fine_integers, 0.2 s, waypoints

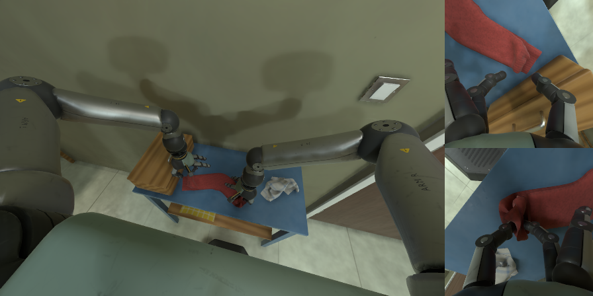R 396 -18 35, 3 4 -100, 61 79 5, 2, tips 0 -11 145, 23 96 135, 0 9 146, -23 100 131. L 425 259 102, 1 -1 -100, -68 74 -2, 44, tips 0 32 145, 23 -102 129, 0 -30 147, -23 -103 129. Base. Camera 129 19 727, 60 14 -79, 23 -97 0
39611,-1829,3468,9992,29563,741,152,0,-1063,14536,2303,9599,13484,0,858,14612,-2303,10041,13105,42529,25937,10165,-11403,29218,-250,4378,0,3161,14481,2303,-10234,12929,0,-2987,14664,-2303,-10257,12886,0,0,0

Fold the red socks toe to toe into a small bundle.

40384,-742,5406,9982,29564,713,0,0,1582,13071,2303,9140,13840,0,-2658,12275,-2303,9425,13613,42492,25970,10184,-11404,29212,-259,4420,0,3150,14473,2303,-10285,12964,0,-2983,14657,-2303,-10321,12875,-8,-16,-2
